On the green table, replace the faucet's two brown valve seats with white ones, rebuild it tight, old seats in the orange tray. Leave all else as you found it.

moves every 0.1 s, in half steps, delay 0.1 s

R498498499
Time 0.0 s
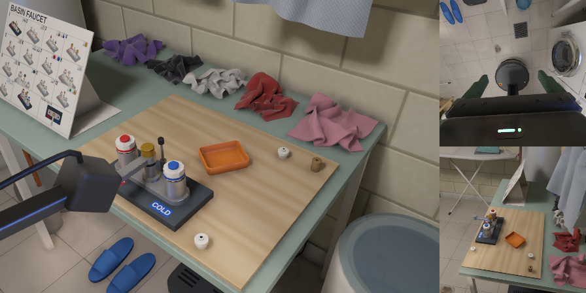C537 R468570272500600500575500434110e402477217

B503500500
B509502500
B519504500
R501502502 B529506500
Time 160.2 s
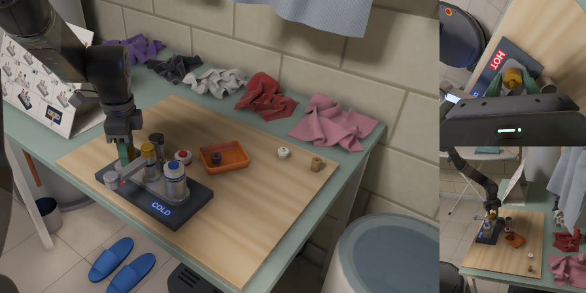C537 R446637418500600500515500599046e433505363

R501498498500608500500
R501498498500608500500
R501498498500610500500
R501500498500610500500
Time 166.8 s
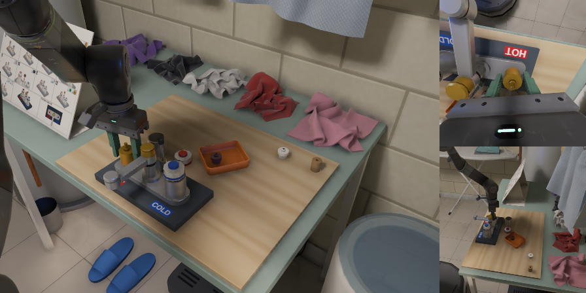C537 R446636418500600500417500556046e433504363

R501500498500610500500
R501500498500610500500
R501498498500608500500
R502498499500608500500
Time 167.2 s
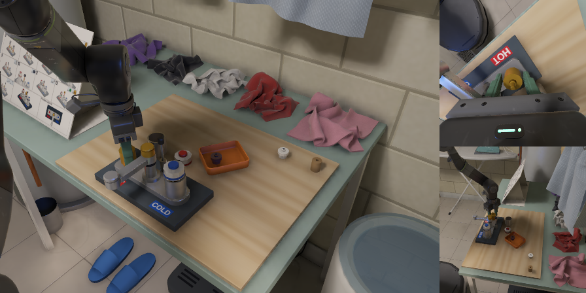C537 R446636418500600500484500599046e433504363

R502500499500608500500
R501500498500610500500
R501498498500610500500
R501498498500608500500
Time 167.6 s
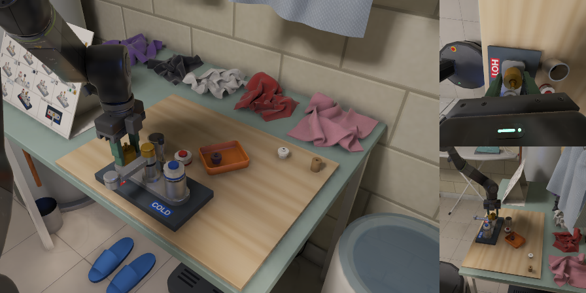C537 R446636418500600500562500578046e433504363

R501500498500608500500
R501500498500608500500
R501498498500608500500
R501498498500608500500
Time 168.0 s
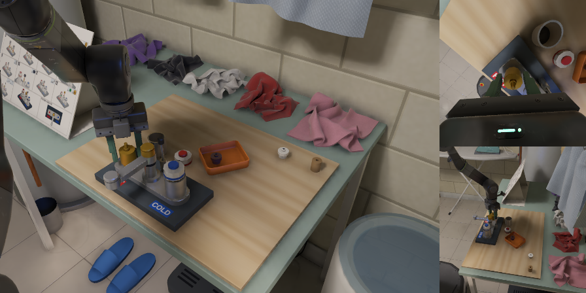C537 R446636418500600500600500508046e433504363

R500498500500610500500
R501500498500610500500
R501500498500608500500
R501498498502608501500
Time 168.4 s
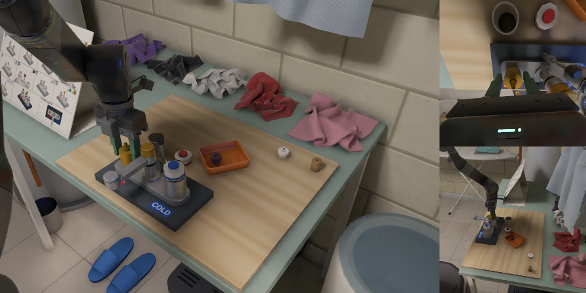C537 R446636418500600500574500432046e433505363

R501498498502608501500
R501500498500608500500
R502500499500610500500
R501498498500610500500
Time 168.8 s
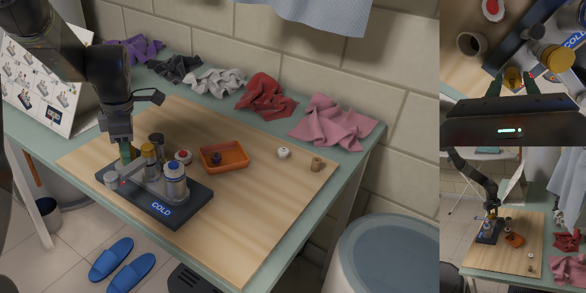C537 R446636418500600500501500400046e433504363

R501498498500608500500
R501498498500608500500
R501500498500608500500
R501500498500602500500
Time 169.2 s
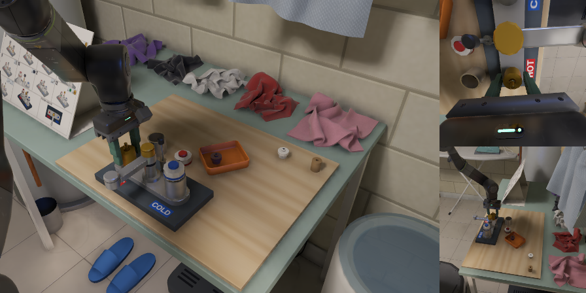C537 R446636418500600500427500431046e433504363

R501500498500564500500
R502498499
hold
R501498498502500501476
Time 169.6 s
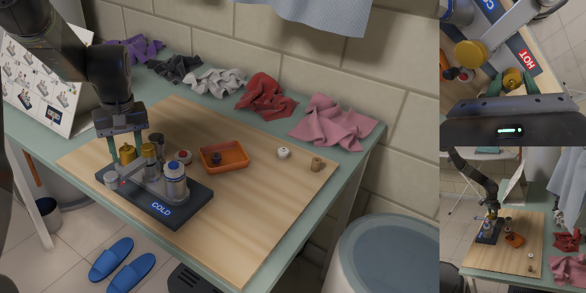C537 R446636418500600499407500464046e433505363

hold
hold
hold
hold
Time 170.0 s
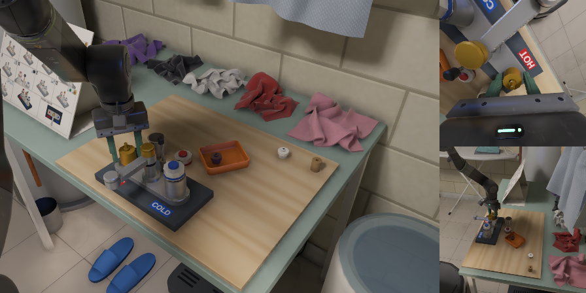C537 R446636418500600500407500464042e433504363

hold
hold
hold
R501500498500458500500
R501498498500416500500
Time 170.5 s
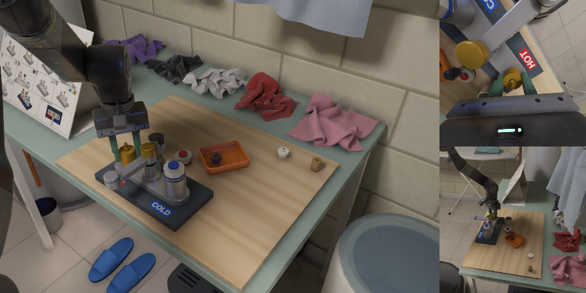C537 R446636418500600500412500453037e433504363

R501498498500400500500
R501498498500400500500
R501498498500400500500
R501498498500400500500
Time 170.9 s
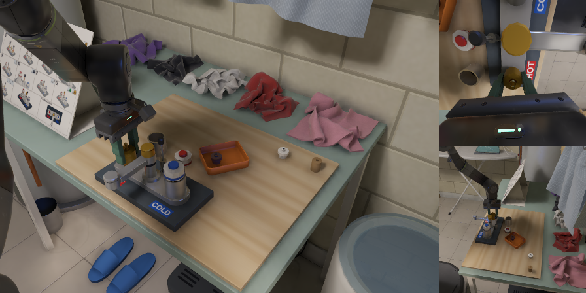C537 R446636418500600500468500405037e433504363

R501498498500400500500
R501498498500400500500
R501498498500400500500
R501498498500400500500
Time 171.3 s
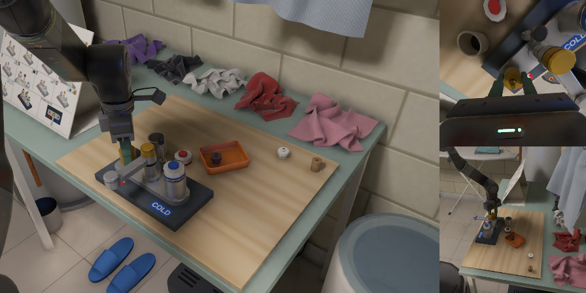C537 R446636418500600500542500409037e433504363

R501498498500400500500
R501498498500400500500
R501498498500400500500
R501498498500400500500
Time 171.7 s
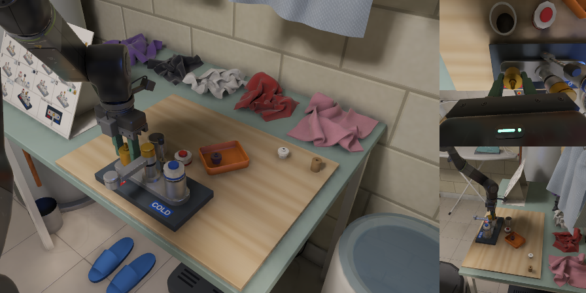C537 R446636418500600500593500463037e433504363

R501498498500400500500
R501498498500400500500
R501498498500400500500
R501498498500400500500
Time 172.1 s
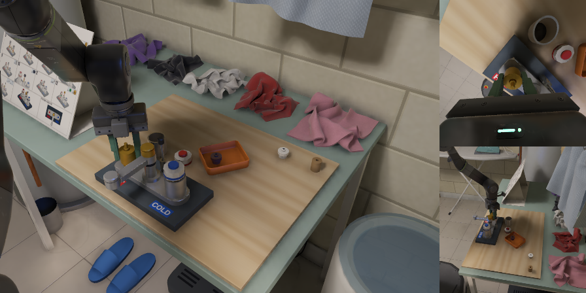C537 R446636418500600500593500537037e433504363

R501498498500400500500
R501496498500408500500
R501492498500442500500
R501492498
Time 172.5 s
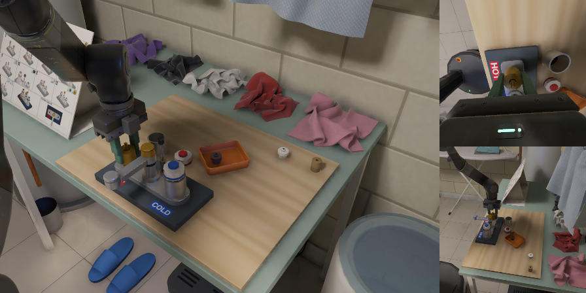C537 R446636418500600500554500584037e433504362

hold
hold
R501484498
R501468498
R501444498
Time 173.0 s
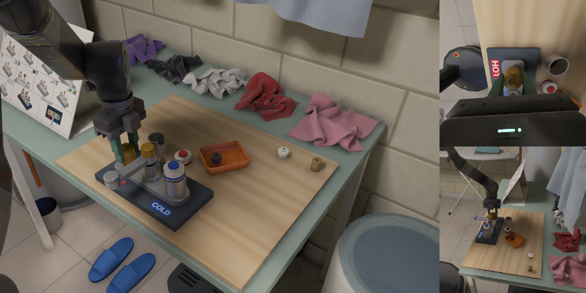C537 R446633418500600500553500585037e433502360

R501428498
R500428500500502500500
R498444506500508500500
R491472523500518500500
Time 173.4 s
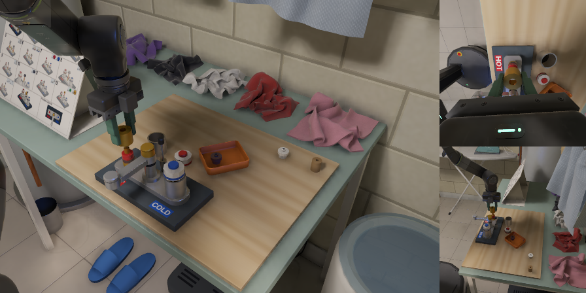C537 R446619418500600500555500584037e434496352

R487500538499528502500
R484518549500534500500
R483528551502536501500
R482532549502536501500
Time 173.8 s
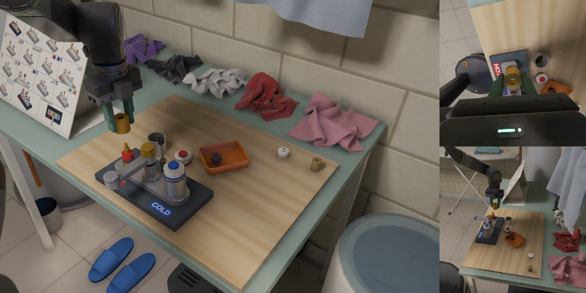C537 R443620427500600499571500570037e432501359

R482534549500538500500
R482536547500538500500
R485540546502538501500
R485540546502538501500
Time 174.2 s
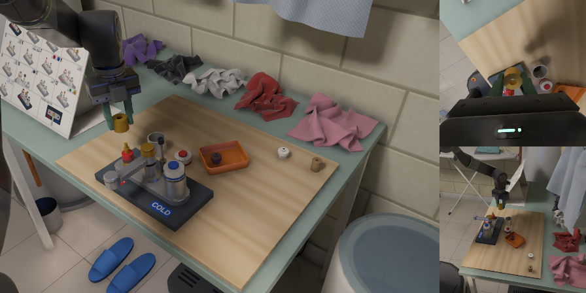C537 R439628438500600499588500547037e429511369

R483542543502536501500
R486546535500536500500
R490546528500534500500
R495536517502526501500
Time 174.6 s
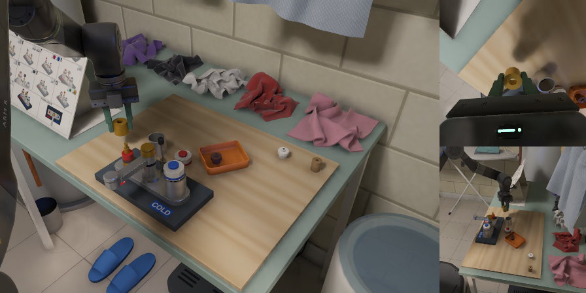C537 R436638447500600499598500520037e427522377

R498522506502516501500
R501508498
hold
hold
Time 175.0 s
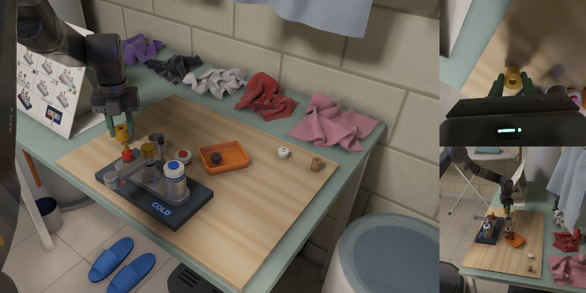C537 R435643449500600500599500510037e427524378

hold
R501510498
R500520500
R500522500
R499518498500500500511
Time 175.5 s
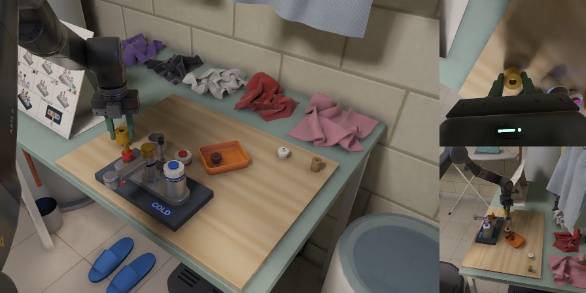C537 R435646449500600500599500511037e427527380

R499510496
hold
hold
hold
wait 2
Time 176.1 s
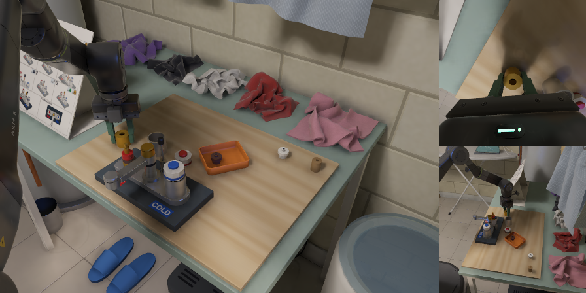C537 R435648449500600500599500511037e427527380

hold
hold
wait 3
R501486498
R501470498
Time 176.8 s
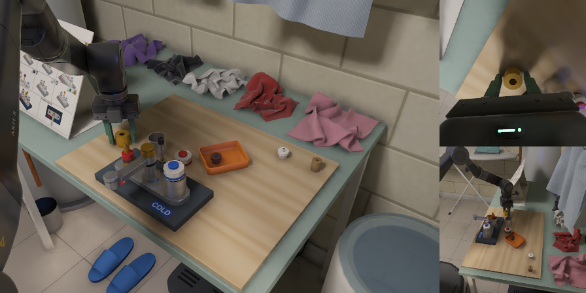C537 R435648449500600500599500511048e427527380

R501452498502504501500
R504440495500508500496
R508438479500518500500
R512446464500530500500
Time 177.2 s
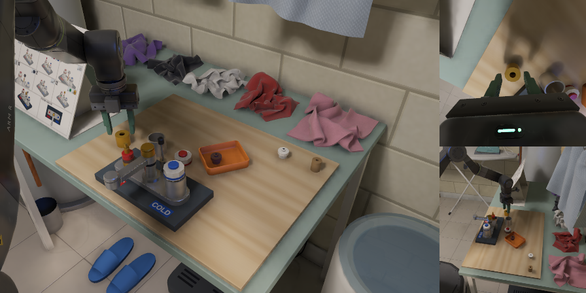C537 R435637448500600500600500506048e428519375

R516456451500536500500
R520464445500538500500
R520468443500538500500
R521470442500536500500
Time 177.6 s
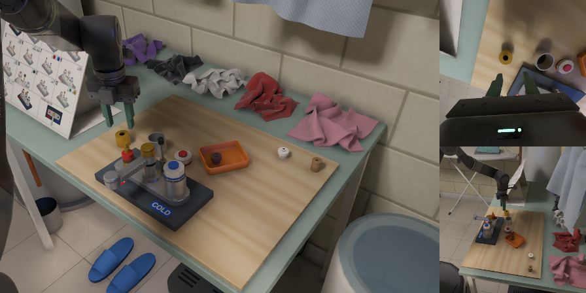C537 R439628438500600500598500479044e430508366

R521472442500536500500
R521474440498536499500
R521480442498534499500
R520486445500532500500
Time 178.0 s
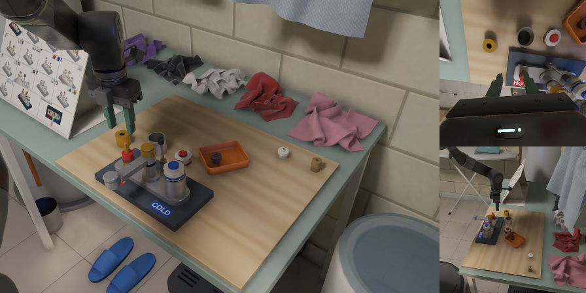C537 R444622425500600500588500453044e433500357

R514494460500524500500
R509502477500514500500
R505504491500508500500
hold
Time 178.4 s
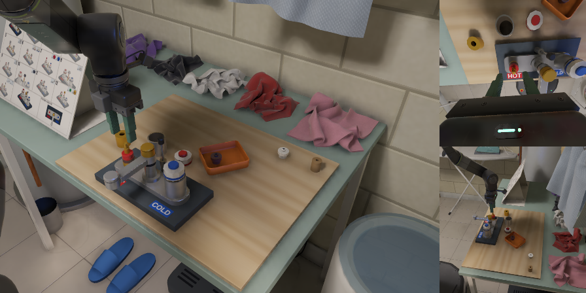C537 R446622418500600500580500440044e434497354

hold
R501508498
R501520498
R501534498
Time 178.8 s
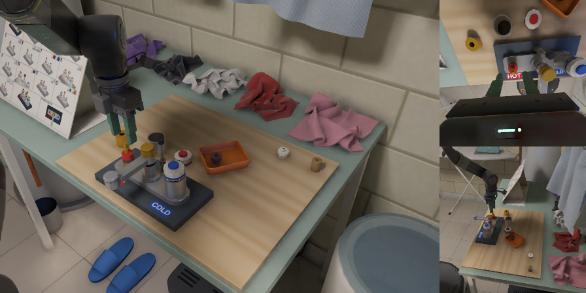C537 R446623418500600500579500439044e434498355

R501542498
R501542498
R501534498
R501522498
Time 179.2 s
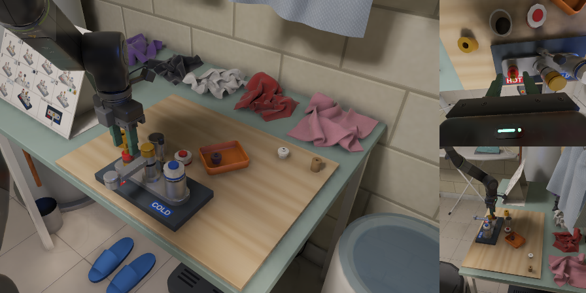C537 R446632418500600500579500439044e433502361

R501514498
hold
R502502499
R502500499500498500477
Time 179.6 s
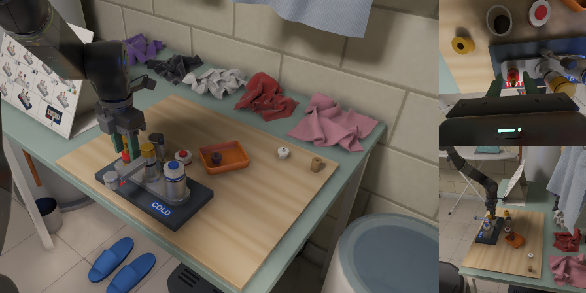C537 R446635418500600500579500439044e433504362

hold
R501498498
hold
hold
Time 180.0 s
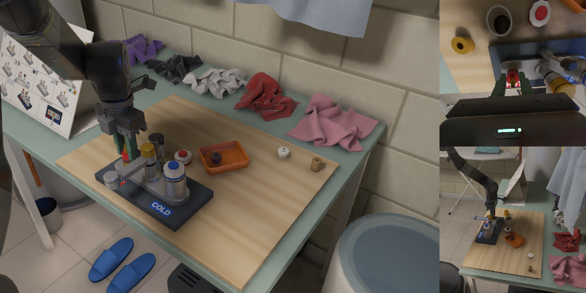C537 R446635418500600500580500440027e433504362

hold
R501498498500500500492
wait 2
R501486498
R500472500
R495466505
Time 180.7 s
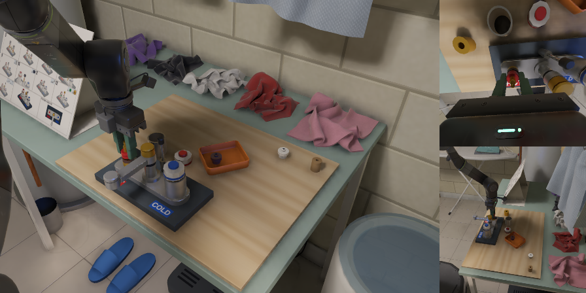C537 R446632418500600500580500440026e433502360

R485472510
R465494529
R446520545
R435542554
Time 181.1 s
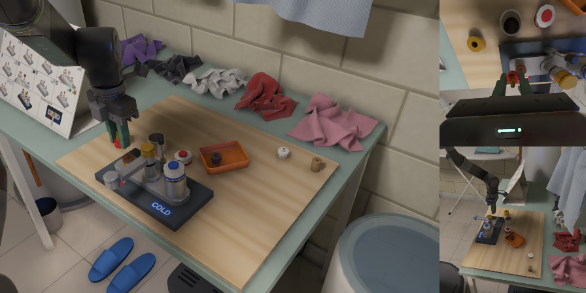C537 R439631424501600500580499440026e429504362

R434550556
R445552547
R459548534
R476536518
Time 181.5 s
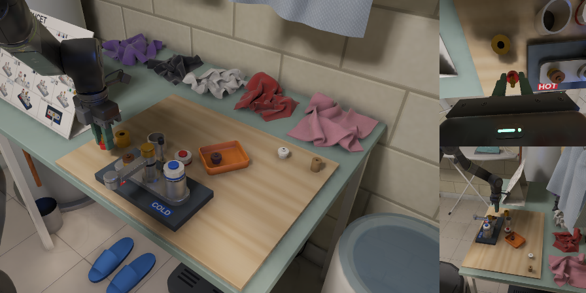C537 R426642435501600500580499440026e422516371

R492524506
R498510499
hold
hold
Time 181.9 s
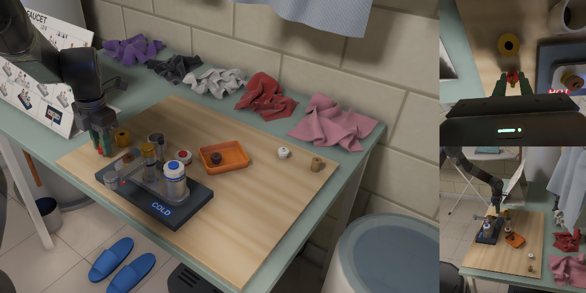C537 R425645436500600500580500440026e421518373

hold
R502506499
R502514499
R500516500
R500514500500502500511
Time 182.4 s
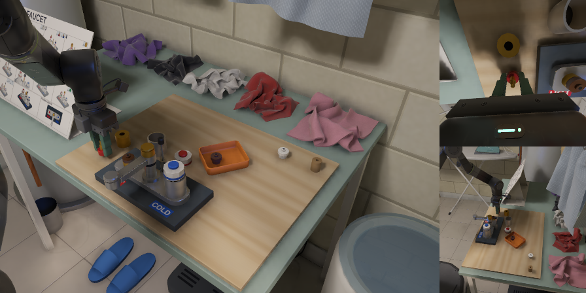C537 R425648436500600500580500440026e421520374

R501508498
hold
hold
hold
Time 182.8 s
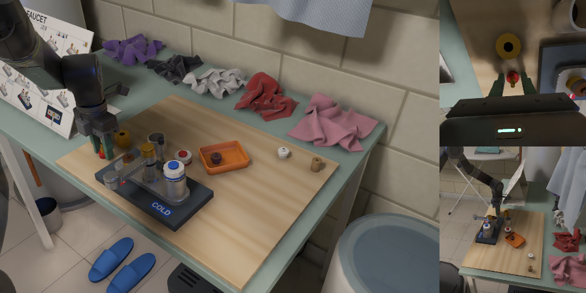C537 R425649436500600500579500439037e420521375

hold
R501488498
R501472498
R504450495
R512434489499500502507
